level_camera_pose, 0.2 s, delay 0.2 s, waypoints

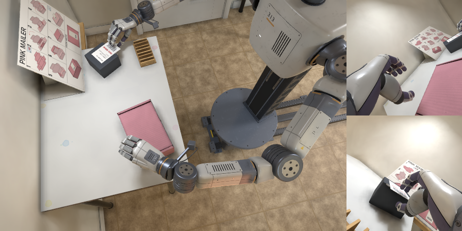R -290 883 761, -55 62 -56, -43 -78 -44, 33, tips 15 23 124, 24 71 125, 6 71 125, -10 40 66, -22 39 59. L -150 798 232, -57 75 34, 64 66 -38, 55, tips 15 -12 124, 21 -82 125, 4 -82 125, -13 -82 121, -28 -84 109. Camera 1761, -2 92 40, 100 2 0
R427721440445562444457422456033t500500500i500500500m500500500r500500500l500500500 L462700308443575534564566462055t500500500i500500500m500500500r500500500l500500500

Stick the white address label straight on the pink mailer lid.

R426721438445562444457422456033m500499500r500500499 L463699308443575534565566462055t500501500m500500499
